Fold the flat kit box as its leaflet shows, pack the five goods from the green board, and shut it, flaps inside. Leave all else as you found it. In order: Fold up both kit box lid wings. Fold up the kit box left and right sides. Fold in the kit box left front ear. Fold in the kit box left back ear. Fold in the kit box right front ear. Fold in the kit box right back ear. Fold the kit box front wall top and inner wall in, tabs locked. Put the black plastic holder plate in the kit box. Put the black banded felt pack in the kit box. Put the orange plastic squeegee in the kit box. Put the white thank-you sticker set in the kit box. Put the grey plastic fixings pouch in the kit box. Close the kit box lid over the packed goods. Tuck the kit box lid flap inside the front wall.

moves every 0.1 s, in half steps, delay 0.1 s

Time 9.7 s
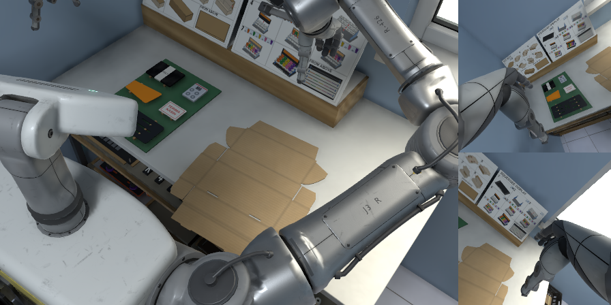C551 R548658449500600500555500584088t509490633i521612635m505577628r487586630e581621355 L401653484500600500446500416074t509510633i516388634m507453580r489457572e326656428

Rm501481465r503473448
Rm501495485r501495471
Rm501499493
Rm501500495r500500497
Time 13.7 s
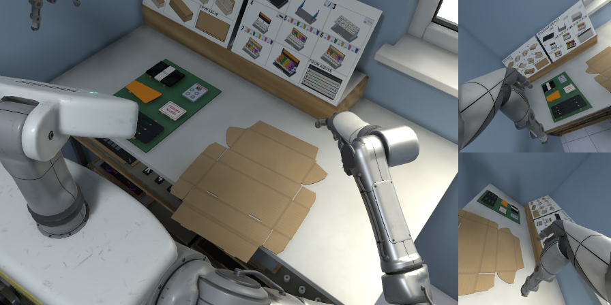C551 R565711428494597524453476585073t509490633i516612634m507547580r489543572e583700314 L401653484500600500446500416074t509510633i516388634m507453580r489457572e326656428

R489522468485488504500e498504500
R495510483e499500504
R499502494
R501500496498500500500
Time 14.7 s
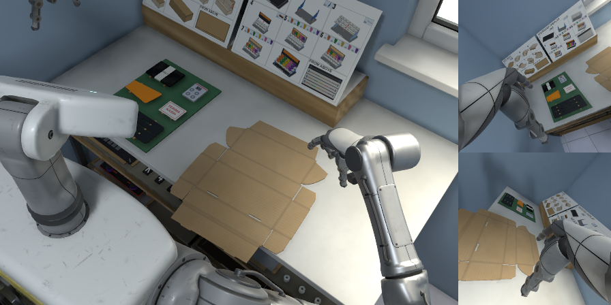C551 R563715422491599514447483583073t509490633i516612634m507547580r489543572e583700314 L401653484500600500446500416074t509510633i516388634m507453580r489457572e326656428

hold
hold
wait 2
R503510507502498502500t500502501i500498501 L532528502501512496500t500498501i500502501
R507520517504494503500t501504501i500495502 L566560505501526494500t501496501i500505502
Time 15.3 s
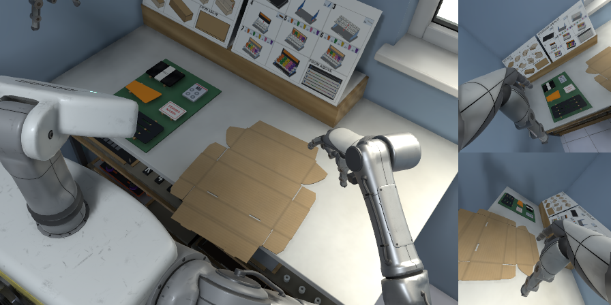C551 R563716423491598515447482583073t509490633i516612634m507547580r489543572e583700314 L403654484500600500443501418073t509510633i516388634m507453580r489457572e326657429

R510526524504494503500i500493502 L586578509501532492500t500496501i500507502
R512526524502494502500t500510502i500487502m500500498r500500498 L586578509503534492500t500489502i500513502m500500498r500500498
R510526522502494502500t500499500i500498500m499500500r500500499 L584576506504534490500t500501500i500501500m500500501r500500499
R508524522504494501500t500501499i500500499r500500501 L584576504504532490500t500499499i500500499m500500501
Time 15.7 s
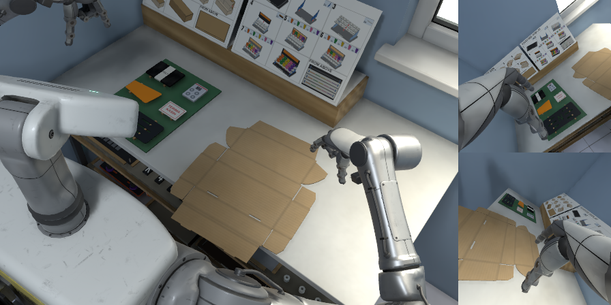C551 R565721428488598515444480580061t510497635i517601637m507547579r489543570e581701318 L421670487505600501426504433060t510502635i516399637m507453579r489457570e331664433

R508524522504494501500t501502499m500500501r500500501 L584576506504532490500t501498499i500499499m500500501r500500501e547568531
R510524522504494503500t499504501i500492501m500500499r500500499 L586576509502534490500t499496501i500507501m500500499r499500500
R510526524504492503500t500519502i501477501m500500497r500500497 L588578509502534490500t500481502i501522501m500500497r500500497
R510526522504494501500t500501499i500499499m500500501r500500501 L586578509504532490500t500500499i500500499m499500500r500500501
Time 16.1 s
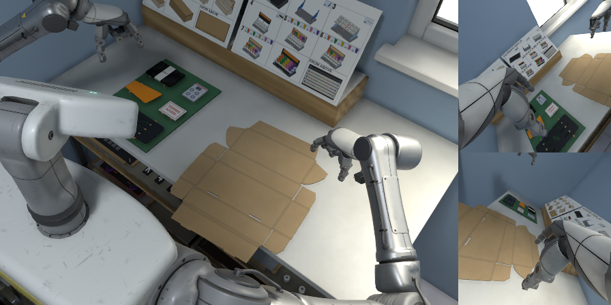C551 R567727433485597517440477577051t511503636i517592637m506547579r489543570e579703323 L438686489511599500413509452051t511497636i517407637m507453579r489457570e341676439

R508526522504494501500t500500498i499505499m500500502r500500502 L584578506504532490500t500501497i499495498m500500501r500500501
R508524522504494503500t500498498i499507499 L584578504504534490500t500502498i499494499r500500502
R510524522502494502500t499499500i500495500m500500499r500500499 L586576507504534490500t499501500i500503500
R510524522502494502500t500511500i501483499m500500497r500500497 L588576509504532490500t500488501i501517500m500500498r500500498
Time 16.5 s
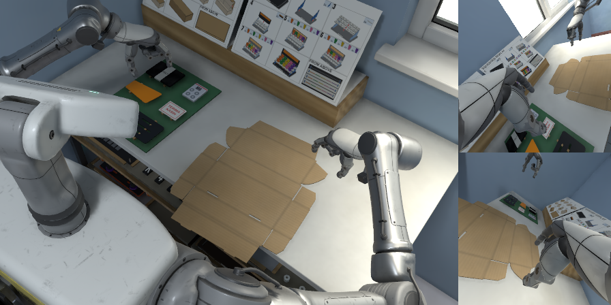C551 R569732438483597518437475574050t511504634i516594636m506547580r489543571e578703329 L456702491516599499405515474051t511496634i516404636m507453580r489457571e354688443

R510526522504494501500t500501500i500501500m501500500r501500500 L586578509502532490500t500498500i500501500m500500501r501500500
R510524522504494501500t500501499i499503497m500500501r500500501 L586578509502532490500t501499499i500499496m500500501r500500501
R508524522504494503500t500500497i499503495 L584576506504532490500t500501497i499497494r500500501
R510524522502494502500t501504496i500498495 L586576509504532490500t501497496i500502495
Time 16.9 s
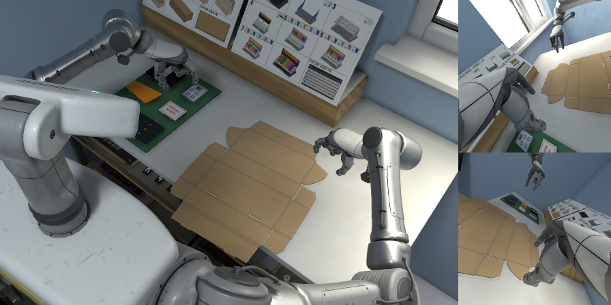C551 R571738444481596519434473570044t512508633i516590633m507547580r489543571e575703335 L473718493522598495402521496044t512492634i516410632m507453580r489457571e370697447

R508524524504494501500t501504495i500497495 L586576509504532490500t501495495i500504495
R510524522504494501500t501504495i500496495 L586576509503532492500t501495495i500504495
R508524522504494503500t501504495i500496495 L584576506503532492500t501496495i500504495
R510524522502494502500t501505495i500496496 L584574508503532492500t501496495i500504496
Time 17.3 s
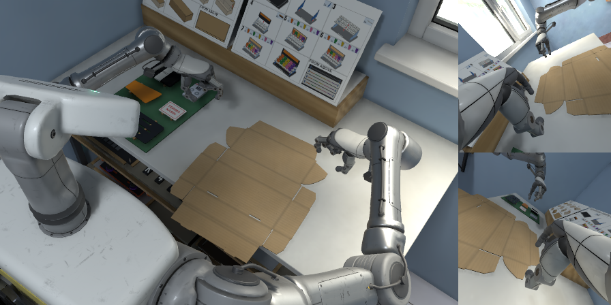C551 R573744449478595520431470566035t513514627i516585626m506547580r489543571e573702343 L491735495526596491406527519035t513485627i516415625m507453580r489457571e390701450

R508524524502494500500t501504496i500496498 L583574510506532491500t501497496i500503498
R508522522502494500500t501503497 L578568509505530493500t501497497
R504514513502496500500 L550544503503520496500i500501500
Rt500502501i500499499 Lt500497501i500503499
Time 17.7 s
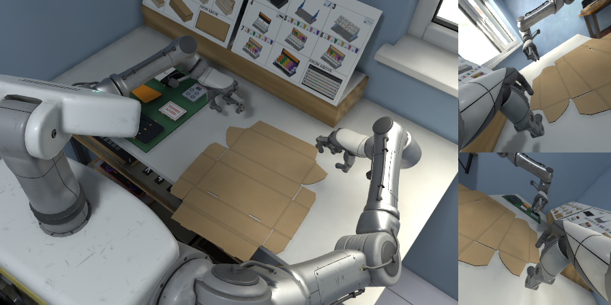C551 R575749454476595521429468563029t514518622i516581624m506547580r489543571e570699351 L507748497528595487413531538030t514482622i516418623m507453580r489457571e414699451

R497496495t500505501i501495498m500500498r500500498 Lt500495502i501508498m500500497r500500498
Rt500501500i500501500m500500501r500500501 L494494497t500500499i500499500m500500499r499500500
Rt500500499m500500501r500500501 Lt500500498m500500501r500500501
Li499496501r500500501
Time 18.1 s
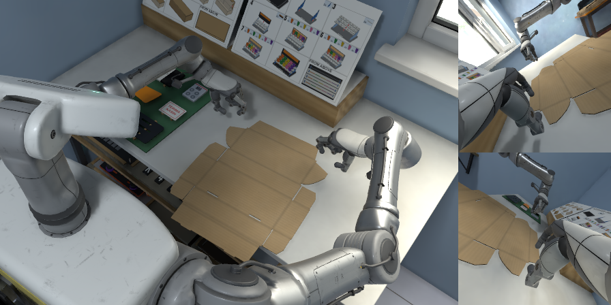C551 R575748453477595521429469563027t515521623i517581623m506547580r489543571e570699351 L507748497528595487413531538027t515480622i517420623m507453579r489457571e415699451

Lm500500501
hold
L497494495
R496496497 L495494495
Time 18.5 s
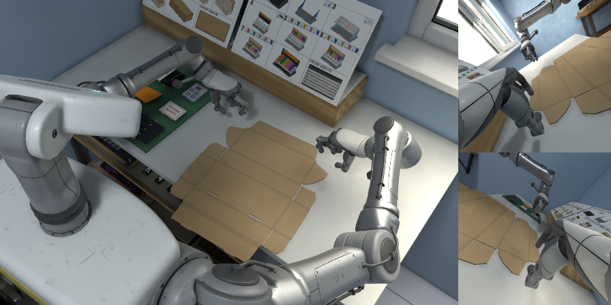C551 R575749453476595521429469563028t515520622i516582624m506547580r489543572e570699351 L507748497528595487413531538027t515479622i516419623m507453580r489457571e414699451

R496496497
hold
hold
hold
R496524497 L499524496
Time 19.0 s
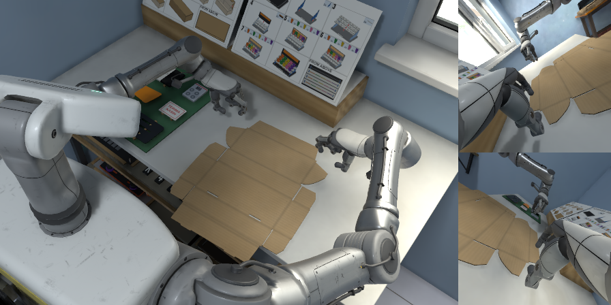C551 R575748454476595521429469563028t515520622i516582624m506547580r489543572e570699351 L506748497528595487413531538027t515479622i517419623m507453580r489457571e414699451

R494550499 L499550496
R492562499 L498562498
R494552499 L500554498
R496540497 L498542498
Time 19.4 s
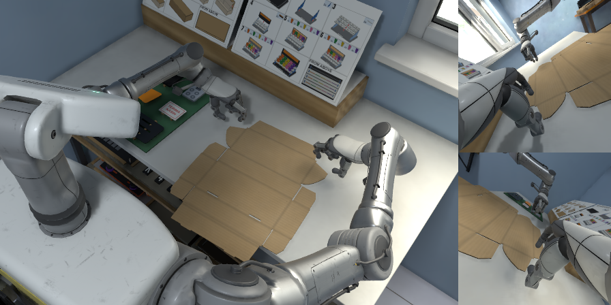C551 R574758454476595521429468563028t515520622i516582624m506547580r489543572e566700355 L506758497528595487413531538027t515479622i517419623m507453580r489457571e419701449

R496526497 L499526494
R496512497 L497510495
L497502495
hold
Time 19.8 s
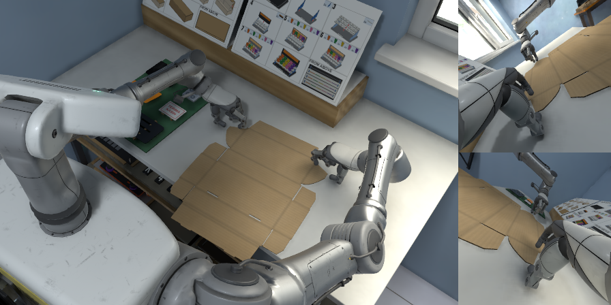C551 R574763454476595521429468563028t515520622i516582624m506547580r489543572e564700357 L506763497528595487413531538027t515479622i517419623m507453580r489457571e421701449

hold
R498500498 L500500498
R498504498t500499500 L498504498
hold
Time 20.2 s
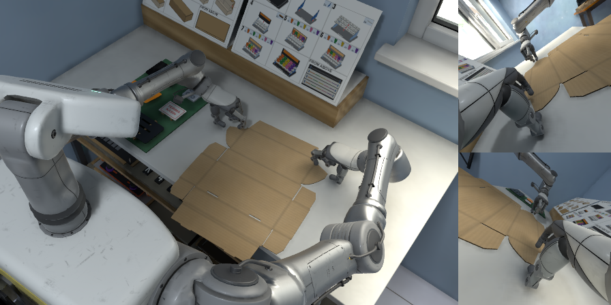C551 R574764454477595521429469563027t515521622i516582624m506547580r489543572e564700358 L506763497528595487413531538027t515479622i517419623m507453580r489457571e422701449

Lt500501501
hold
Lt500502501
R496504497498500498500t500498501 L501502496502500500500
R494506499490500488500 L503504494506500513500t499503501
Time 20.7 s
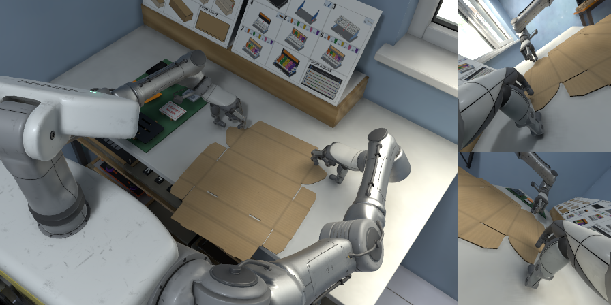C551 R574764454477595520429469563027t515521621i516582624m506547580r489543572e564700358 L506764497528595488413530538027t515479622i517419623m507453580r489457571e422700449

R487508504483500479500t499497502 L508506491512500524500
R480508509479500478500 L517506487513500529500
R474508512483500481500 L521506481510500524500
R474508512488500488500 L521506483506500515500
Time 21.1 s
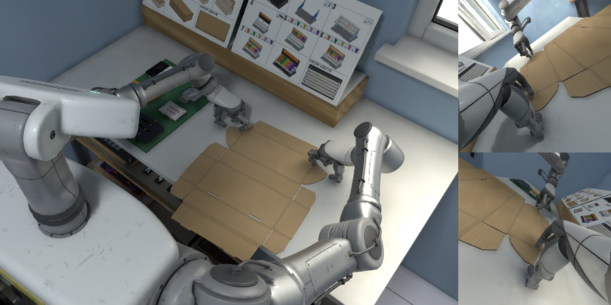C551 R572765455490599509426487566030t514518622i516582624m506547580r489543572e563699360 L508765496512599495409513540030t514482622i517419623m507453580r489457571e424700449

R478506508495500493500t500501501 L517504487505500509500
R485506506t500503501 L512502490t500499501
Rt501505501 L508500491502500502500t500497501
R492506501t501508501 L505500493502500502500t501494501
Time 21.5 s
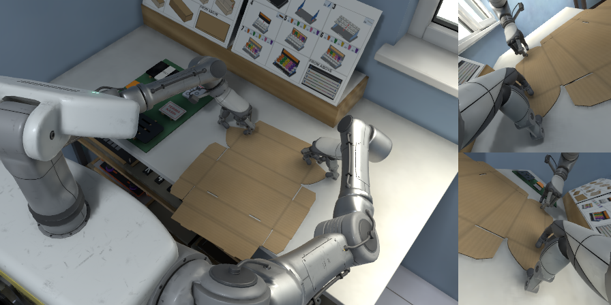C551 R570765457496600505426494566035t514513622i516582624m506547580r489543572e562699361 L511765494505600498409506540034t514486623i517419623m507453580r489457571e426700448

R492506501t502510501 L505498493501500504500t501492500
Rt502511500 L505494493501500504500t502491500
R490506500t502512500 L507492493501500504500t502490499
Rt502513500 L507492493503500509500t502488498
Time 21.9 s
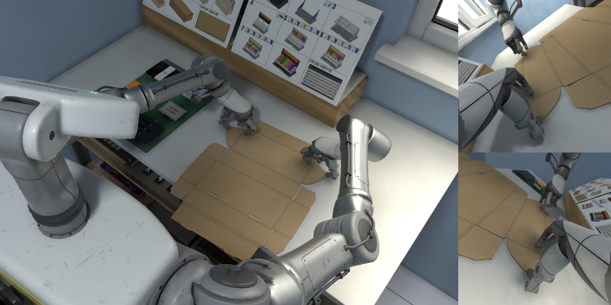C551 R570765457496600504426494567035t514514623i516582624m506547580r489543572e562700360 L511764494502600499409502540034t513486624i517419623m507453580r489457571e426699448

Rt502515500 L510494492506500513500t502487498
Rt503516499 L510492492507500515500t503486497
Rt503517499 L510492492507500515500t503485497
Rt503518499 L512492492508500514500t503484496
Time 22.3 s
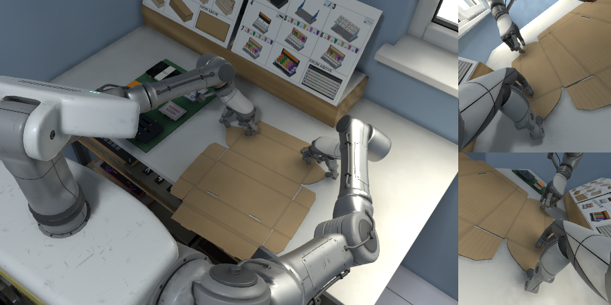C551 R570765457496600504426494567034t514514623i516582624m506547580r489543572e562700360 L511764494492600504409491540034t514486624i517419623m507453580r489457571e429697449

R489506502t503519498 L512492490506500513500t503483496
R489506502t503520498 L512492490506500515500t502489499i500501500
Rt504521498 L510492490506502513500t501490500i501505499m500500498r500500499
L510488492502500502500t501486499i501509498m500500496r500500497
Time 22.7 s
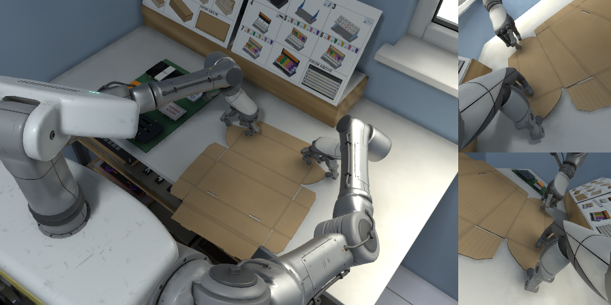C551 R570765457496600504426494567033t514515623i516582624m506547580r489543572e562699361 L512763493481598508410479539034t513487624i517420623m507453580r489457571e433695449

R490506500t503520497 L507480493496500489500t501484498i501509498r500500497
L505476493490500476500t502490497i499495501m500500502r500500501
L505476493485500469500t502489496
R487504502i500499500 L508476491484500465500t502488496
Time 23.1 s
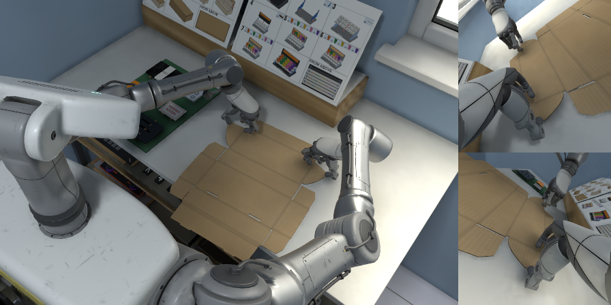C551 R570765456496600505426494566030t514519622i516582624m506547580r489543572e562700360 L512760493490599505409489540034t513488624i517423623m507453579r489457570e428697449

R490504500t501507499i500497499 L510474492482500462500t503486497r500500501
Ri501494499m500500497r500500497 L510478490484500463500t503484497
R492504501t500507500i501494499 L512484490484500465500t503483498
R494504499t501503501i500502501m500500501r500500501 L515490486487500469500t503484498
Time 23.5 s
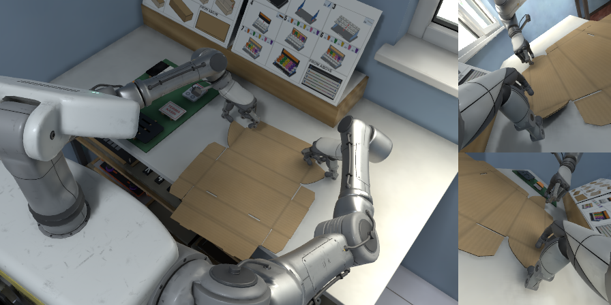C551 R570765457495600505425493566029t514517622i517578623m506547579r489543570e562699361 L514754492514599495409515540031t514484620i517419623m507453580r489457571e422700449

R496504497r500500502 L519498483488500474500t502488500
Rt501505501 L528506476493500483500t501494501e516508491
R499504496 L537510472t500499502
R499504496i500501500 L542518469498500498500t499504503
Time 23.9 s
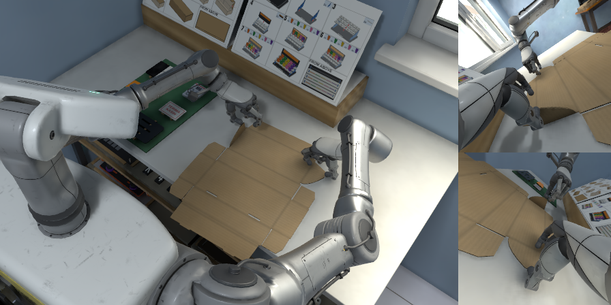C551 R570765457495600505426493566029t514518622i517580624m506547580r489543571e562699360 L520753488528595488413530539016t517468618i517419623m507453580r489457571e424702447

Rt501505501 L542522471t499507503
R497504495i499501499 L535532476t498508503
Rt501504500 L526538480t499508502
R496504497 L512528488t499507502
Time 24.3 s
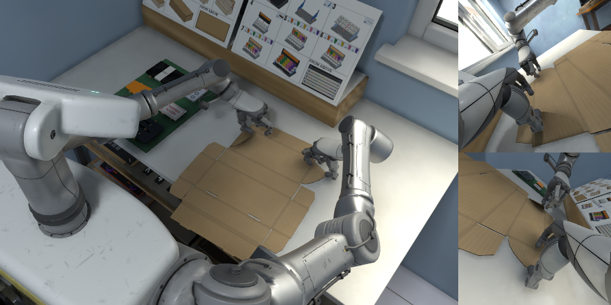C551 R571765456495600505426493566028t515520622i516582623m506547580r489543571e562699360 L528759483528595487413531538022t516475622i517419623m507453580r489457571e431703444

Lt499506501
Ri500499501 L498500498t499505501
hold
Rt500502501
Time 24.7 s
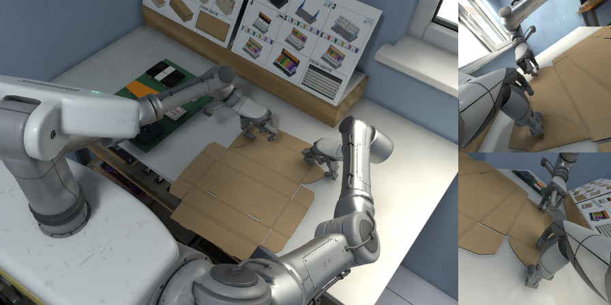C551 R571765456495600505426493566027t515521622i516581624m506547580r489543571e562699360 L529761482528595488413531538027t515479622i517419623m507453580r489457571e432704443

Lt499504501
hold
Lt499504501
hold
Rt500502501
hold
Lt499505501
Ri500500499
Rt500501501
L494498501
L480482509
Ri500500501 L464464518
L455466527503500505500
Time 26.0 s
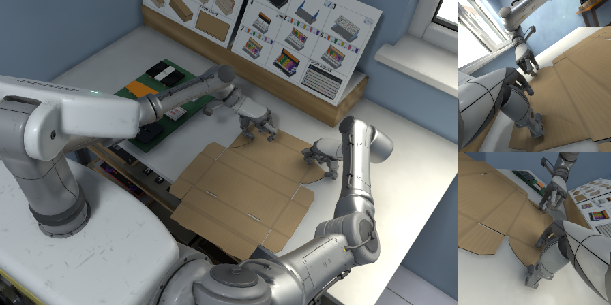C551 R571765456495600505426493566027t515521622i517581623m506547580r489543571e562699360 L527759483528595488413530538031t514483623i517419623m507453580r489457571e428704445

L455484527504500511500t500500499
L466510521507500519500t500498499
Rt500501501 L477528514510500524500t501497499
L491542505512500526500t501497500
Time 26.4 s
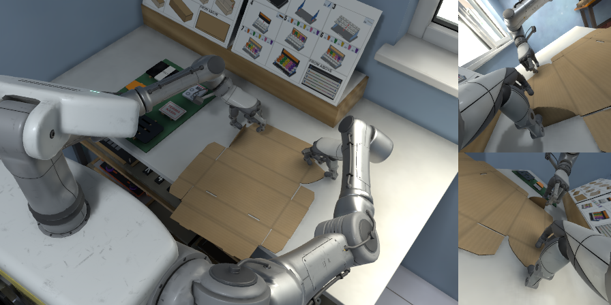C551 R570765456495600505426493566027t515520622i517581624m506547580r489543571e562699360 L519758489519598492410521539031t514483622i517419623m507453580r489457571e426701447

R496504497 L500544498512500524500
R490504500t500500501 L507528493507500515500
R485504506 L512510490503500507500
R483504505498498500500 L510500490
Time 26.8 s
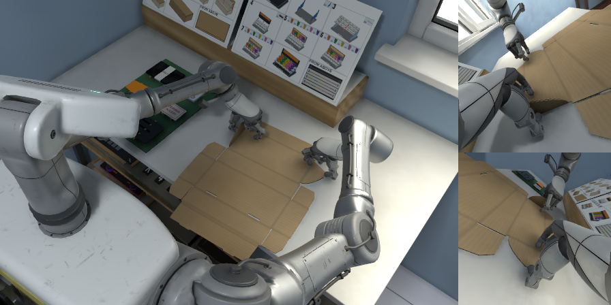C551 R570765457495600505426493566030t514518622i517581624m506547580r489543571e562699361 L519765489505600498408505540029t514482622i517419623m507453580r489457571e431700446

R485504506t501504501 L510500490
R487502504498500500500t501507501 Lt501495500
R489500502498500498500t502509500 L505502493t501494500
R489498502498500498500t502511500 L505502493t501492500
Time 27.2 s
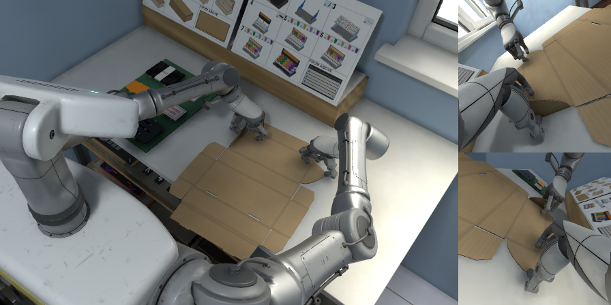C551 R569765458497600503425496566035t513513623i517581624m506547580r489543571e561699362 L520765488504600498409505540033t514485622i517419623m507453580r489457571e432700446

R489494502496500497500t502512499 Lt502491500i500499501
R487494504493500493500t502514498 Lt502490500
R487494504490500488500t503515497 Lt502488500
R485492506490500488500t503516497 Lt502487499
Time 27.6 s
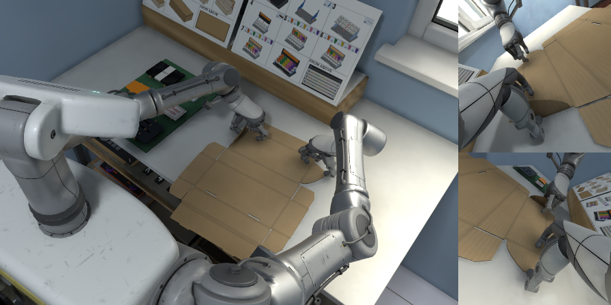C551 R568765458502600499425502567035t513513624i517581624m506547580r489543571e561698363 L520765488504600498408505540033t514485622i517420623m507453580r489457571e431700446

R485492506490500488500t503517496 Lt502486499i499498501
R485494506490500488500t503518496 Lt502486499
R485494506488498488500t504519495 Lt503485499
R485494506488498488500t504520495 Lt503484498i500497500
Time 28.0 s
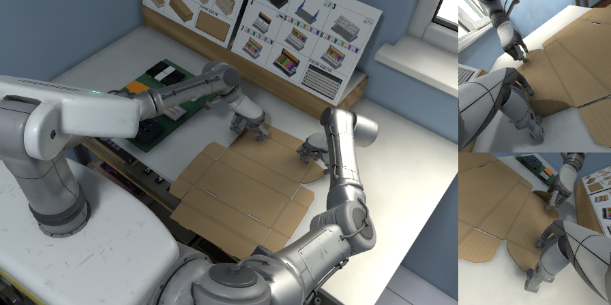C551 R568764458511599491426514566034t513514624i517581624m506547580r489543571e559696366 L520765488504600498408505540033t514485623i517420623m507453580r489457571e431700446

R485492506490500488500t504521494 Lt503483498
R485488506498500498500t504522494 Lt503482498m500501500
R485482506507500509500t504522494 L503502492t503482498i499498501
R485478504517500519500e517502485 L503502494t503481498
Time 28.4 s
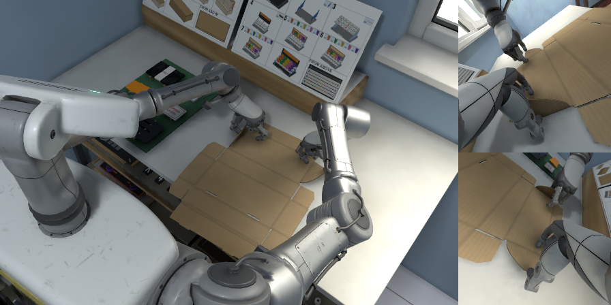C551 R568762458515598486427520565033t514515623i517581624m506547580r489543571e559695367 L520765488504600498408504540033t514484622i517418623m507452580r489457571e431700446

R485476504524500526500t504521495 L503502494t503481497
R485476506527500531500 L503502494t504481497
R483480505527500533500 L503502494i500501500
R481484507527500531500t503518497 L501502494
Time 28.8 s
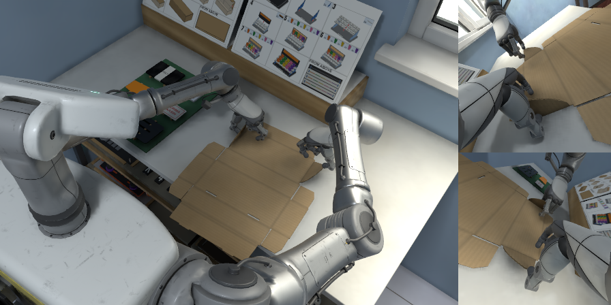C551 R567757459498600502425498566029t515519620i517581624m506547580r489543571e564697360 L519765489504600498409505540031t514482623i516416624m507453580r489457571e431700446

R481490507525500529500t503515499 L501502494i500502500
R481496507522500526500t501508501 L501502496t503482496i500502500
R481498507519500521500t500500503 L501502496m500502502
R471502513512500514500t499495504 L499502496t503486496i500502500
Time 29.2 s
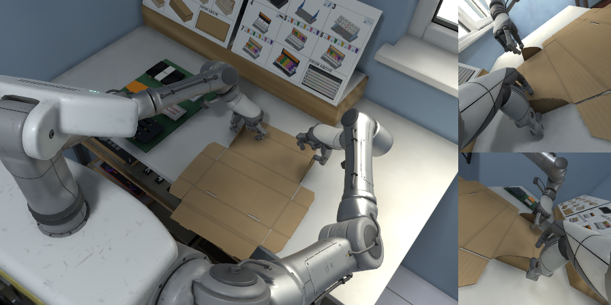C551 R563754461480596518428474564013t517535618i517581624m506547580r489543571e563701357 L519765489505600498409505540026t515477622i516417624m507453578r489457571e431700446

R460508521t499492503 L499502496i500503500m500501504
R453516526t498490503 Lt502490497
R455524525t498490502 L498502498t501492498m500501505
R462532520t498491502 Lt501493498m500500506
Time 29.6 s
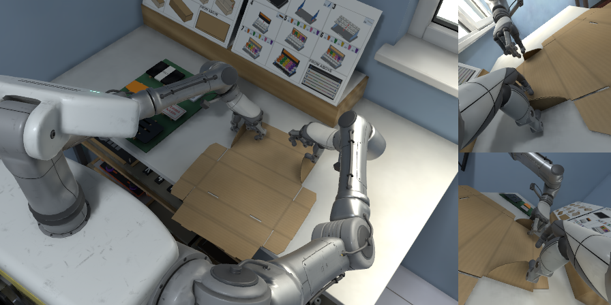C551 R555756466476595521429468563021t516527621i517581624m506547580r489543571e558702362 L519765489505600498409505540022t516474621i516419624m507453578r489457571e431700446

R471538515t499493501 L499502496t501495498
R483526507t499495501 L499502496t501496499m500500507
Lt501498499
Lt500499499i500499500m500500507
